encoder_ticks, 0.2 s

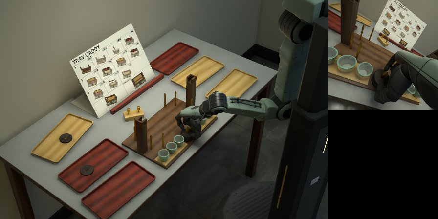R joints -78 -6 123 -33 -96 61, 260 364 44, -1 8 -100, 99 16 1, 31, tips 22 23 131, 21 90 133, 8 54 76, -14 52 67. Torso joints 645. Base. Camera -998 1303 1524, 64 -41 -65, -55 -84 0
1157,1975,3450,1671,951,2737,31,22,23,131,21,90,133,8,54,76,-14,52,67,645,0,0,2048

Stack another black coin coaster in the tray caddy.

1157,1975,3450,1671,951,2737,28,22,24,131,21,89,132,8,54,76,-13,52,67,645,0,0,2048
